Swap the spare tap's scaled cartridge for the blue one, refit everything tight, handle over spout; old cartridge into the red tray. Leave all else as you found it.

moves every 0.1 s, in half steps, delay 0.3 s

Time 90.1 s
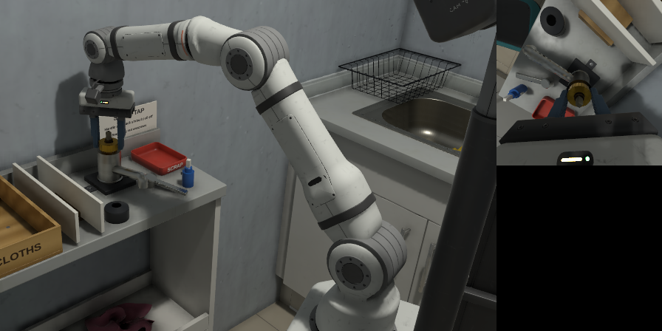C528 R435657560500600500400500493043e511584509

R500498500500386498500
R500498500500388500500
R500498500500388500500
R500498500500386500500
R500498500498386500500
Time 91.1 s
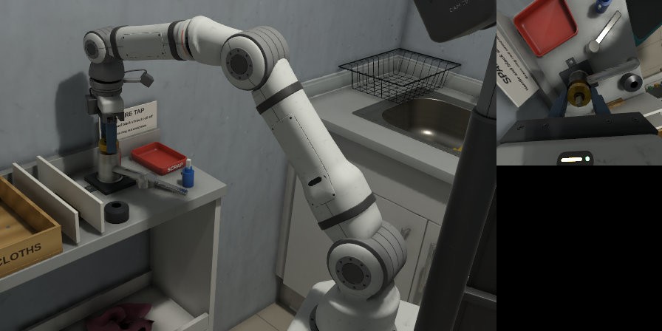C528 R435657560500600500550501414043e511584509

R500498500500394498511
R500498500500430498500
hold
hold
hold
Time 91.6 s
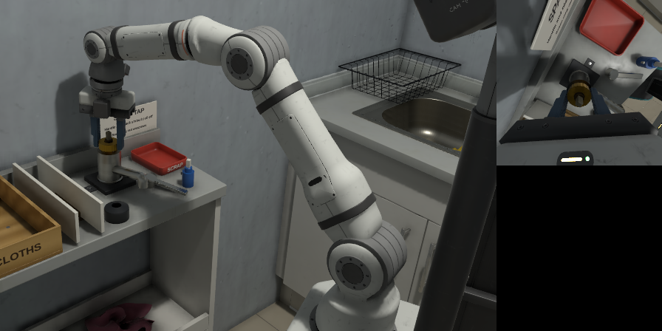C528 R435657560500600500600500495043e511584509

R502502500500500500500
hold
R500500500
hold
R500498500500508500500
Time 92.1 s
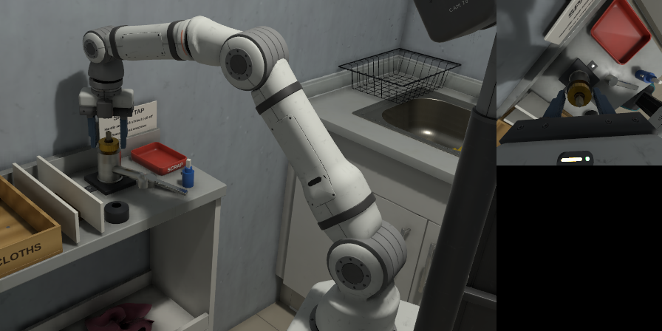C528 R435657560500600500600500507054e510584509

R502500500500544500500
R500500500500586500500
R500500500500608500500
R500498500500612500500
R502498500500614500500
R500500500500614500500
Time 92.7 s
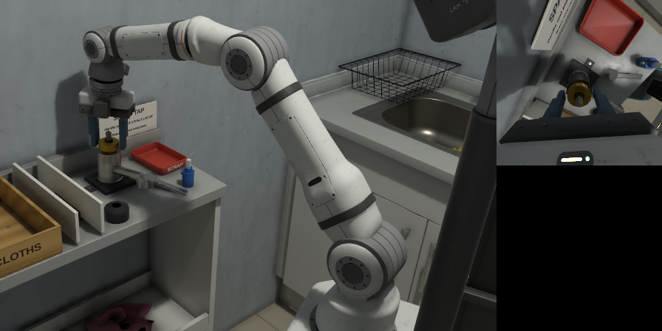C528 R435657560500600500597500477054e510584509

R500500500500614500500
R500500500500614500500
R502500498502614500500
R500500500502612500500
R500498500500612500500
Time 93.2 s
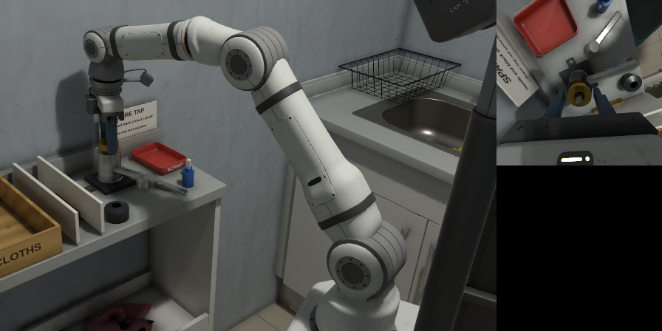C528 R435657560500600500532500405054e510584509

R500498500500614500500
R500500500500614500500
R500500498500612500500
R500500500500612500500
R502500500500614500500
